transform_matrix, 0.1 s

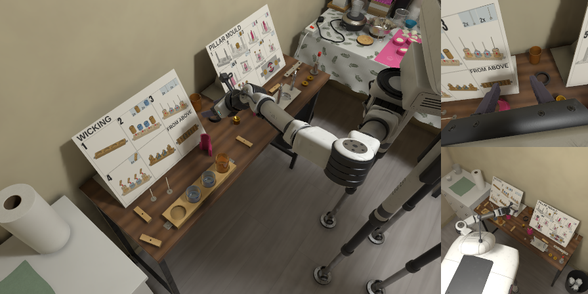R 793 40 167, 70 -23 -68, -32 -95 -1, 63. Base. Camera 528 782 961, 18 -58 -79, -96 -30 0
matrix: 0.640 -0.321 0.698 0.793 -0.221 -0.947 -0.233 0.040 0.736 -0.005 -0.677 0.167; gripper: 0.063
base: 0.000 0.000 0.000

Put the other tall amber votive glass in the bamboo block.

matrix: 0.640 -0.316 0.700 0.821 -0.217 -0.949 -0.230 -0.007 0.737 -0.004 -0.676 0.168
